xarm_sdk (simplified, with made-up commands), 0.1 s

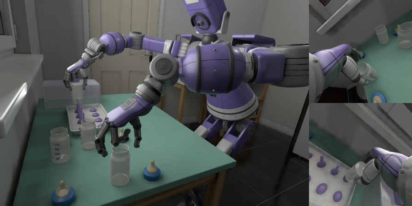R 664 -267 915, 0 0 -100, 100 1 0, 44, tips 15 15 124, 23 75 126, 6 74 125, -10 43 56. L 617 277 886, 0 0 -100, -100 0 0, 72, tips 15 -3 125, 24 -90 126, 7 -90 125, -10 -40 66. Base. Camera 750 676 1142, -46 -83 -30, -88 47 7
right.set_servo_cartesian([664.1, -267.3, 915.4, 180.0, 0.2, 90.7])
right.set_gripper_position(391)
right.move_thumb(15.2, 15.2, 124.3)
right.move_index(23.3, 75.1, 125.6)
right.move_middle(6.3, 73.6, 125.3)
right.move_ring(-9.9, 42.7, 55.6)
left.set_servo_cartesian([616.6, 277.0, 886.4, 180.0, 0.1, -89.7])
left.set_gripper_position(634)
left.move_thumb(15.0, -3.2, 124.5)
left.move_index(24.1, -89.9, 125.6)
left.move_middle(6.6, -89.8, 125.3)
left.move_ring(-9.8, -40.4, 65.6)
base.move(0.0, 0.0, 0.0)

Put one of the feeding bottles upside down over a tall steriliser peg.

right.set_servo_cartesian([664.1, -267.3, 894.4, 179.9, 0.2, 90.7])
right.set_gripper_position(257)
right.move_thumb(16.2, 29.3, 122.3)
right.move_index(22.9, 68.1, 124.3)
right.move_middle(6.2, 65.9, 123.5)
right.move_ring(-9.9, 41.9, 56.2)
left.set_servo_cartesian([616.7, 276.0, 872.4, 180.0, 0.1, -89.7])
left.set_gripper_position(637)
left.move_thumb(15.0, -3.0, 124.5)
left.move_index(24.1, -89.3, 125.5)
left.move_middle(6.6, -89.1, 125.4)
left.move_ring(-9.9, -41.2, 64.8)
